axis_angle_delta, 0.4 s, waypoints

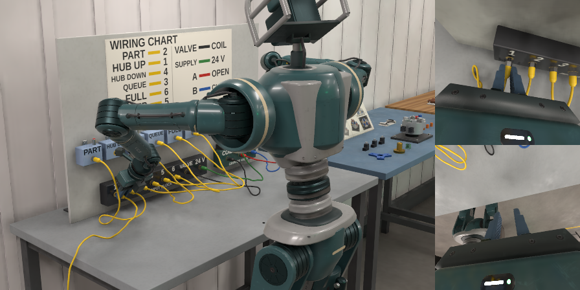R 299 -306 277, -26 0 -97, 1 -100 0, 28. L 581 171 76, 66 0 -75, 0 -100 0, 12. Base. Camera -870 1281 723, 66 -71 -26, -73 -68 -1

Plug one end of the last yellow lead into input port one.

right position: 0.0 0.0 0.0
left position: 0.6 0.0 0.1; rotation: 0.30 -0.78 0.55 0.1; gripper: 0.0
base: 0.0 0.0 0.0
